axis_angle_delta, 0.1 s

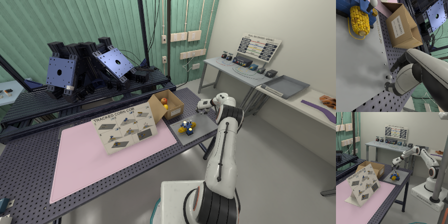R 823 -209 37, 30 -17 -94, 37 93 -5, 26, tips 21 33 176, 22 100 178, 9 62 105, -14 57 94, -30 55 85. Base. Camera 25 153 848, 71 -2 -71, -3 -100 0

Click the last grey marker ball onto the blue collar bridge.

position: 0.0 0.0 0.0; gripper: 2.1; thumb: 0.1 0.4 0.1; index: 0.0 -0.5 0.0; middle: 0.0 0.1 0.0; ring: 0.0 0.0 0.0; little: 0.1 0.0 0.0
base: 0.0 0.0 0.0
